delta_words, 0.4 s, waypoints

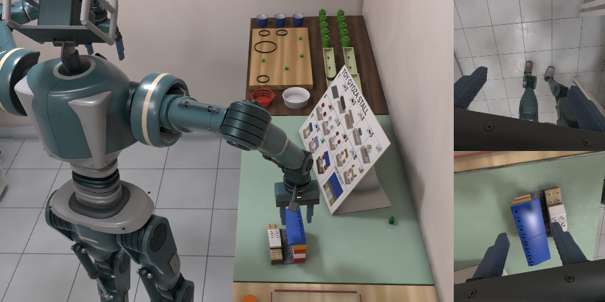R 119 1100 982, 1 100 -1, -100 1 -4, 58. L -458 904 1571, 0 100 0, 93 0 -38, 110. Base. Camera 1257, -4 65 76, 100 6 0

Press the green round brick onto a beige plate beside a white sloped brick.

R down 1 tipaway 0 L right 0 B475467500
